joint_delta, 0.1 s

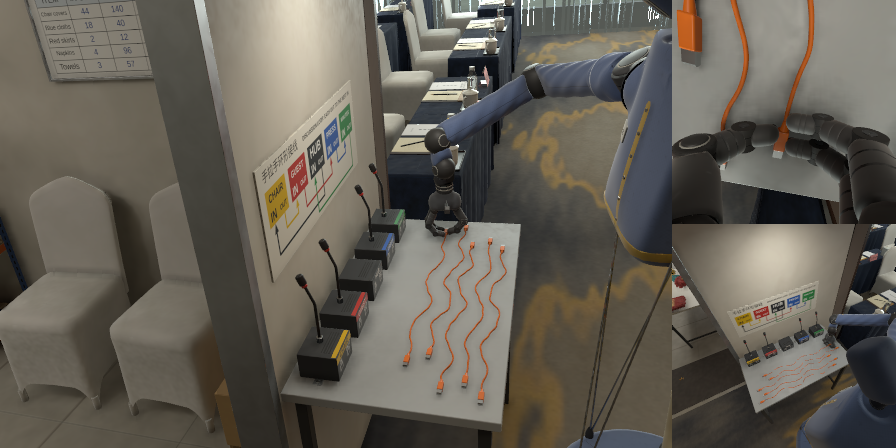R joints 59 67 -80 105 -76 -20 121, 611 -514 7, 0 -7 -100, 100 7 0, 6, tips 0 -17 159, 15 12 160, -15 12 160. Torso joints 827. Base. Camera 531 1491 1085, 21 -87 -45, -98 -18 -10

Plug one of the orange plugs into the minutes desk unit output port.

R510504505508486507497494t500505498i500497498m500496498 B500500500
